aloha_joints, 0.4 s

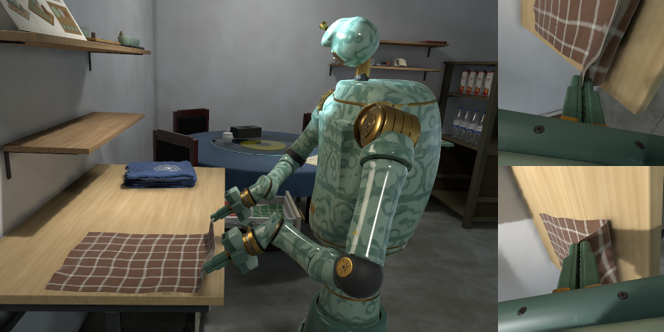R joints 24 44 -67 117 0 -77 14, 449 -184 872, 84 1 -55, -55 1 -84, 2. L joints 21 36 -64 115 -1 -82 10, 444 149 870, 83 0 -55, -55 -1 -83, 2. Torso joints 388. Base. Camera 385 1055 1397, -4 -96 -26, -100 2 5
[0.365, 0.627, -1.114, 2.014, -0.010, -1.436, 0.183, 0.02, 0.422, 0.761, -1.162, 2.038, 0.004, -1.348, 0.241, 0.02, 0.388, 0.000, 0.000, 0.000]

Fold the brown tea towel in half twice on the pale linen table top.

[0.472, 0.596, -1.011, 2.035, 0.355, -1.565, 0.044, 0.01, 0.574, 0.750, -1.116, 2.053, 0.387, -1.458, 0.112, 0.00, 0.388, 0.000, 0.000, 0.000]
